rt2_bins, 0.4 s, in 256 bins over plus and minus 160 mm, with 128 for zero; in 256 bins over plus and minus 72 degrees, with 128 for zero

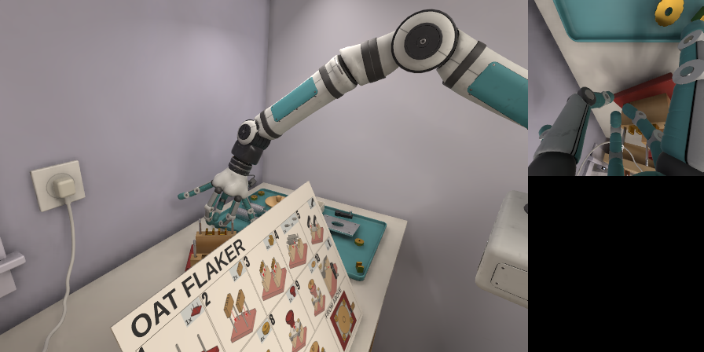R 729 286 859, 19 38 -91, -72 68 13, 21, tips 0 -19 147, 112 -37 129, 11 15 146, -11 15 146, -110 -36 132. Base. Camera 166 722 1259, 62 -70 -36, -73 -68 4

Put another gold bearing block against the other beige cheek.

0 129 130 113 129 128 127 221 128 128 128 128 128 128 128 128 128 128 128 128 127 128 128 128 128 128
